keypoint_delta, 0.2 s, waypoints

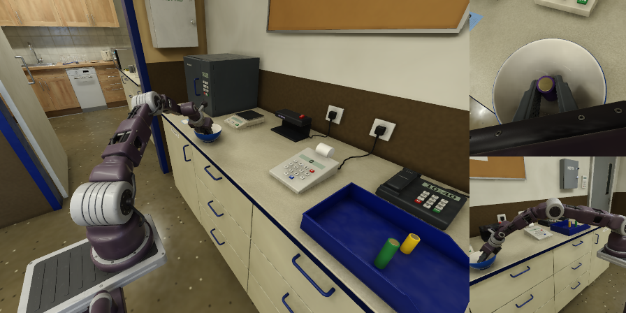R -144 466 1001, 19 74 65, 96 0 -28, 25. Camera 509, 0 53 85, 100 0 0

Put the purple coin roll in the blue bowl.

R500502500482500505518500495
